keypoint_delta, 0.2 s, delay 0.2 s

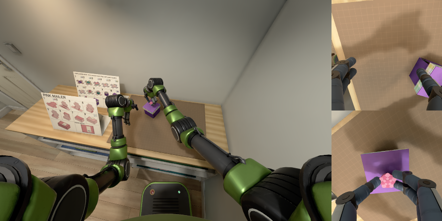R -119 667 606, 0 100 1, 81 0 -59, 22, tips 0 -20 145, 12 19 146, -12 19 146. L -241 655 466, 1 100 0, 34 0 94, 119, tips 0 69 145, 12 -68 147, -12 -68 146. Base. Head 0 52. Camera 807, 0 79 62, 100 0 0

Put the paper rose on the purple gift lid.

R500512500512500491488500509t500507498i500493498m500492497 L500500500502500504499500496t500500500i500499500m500500500 B500500500
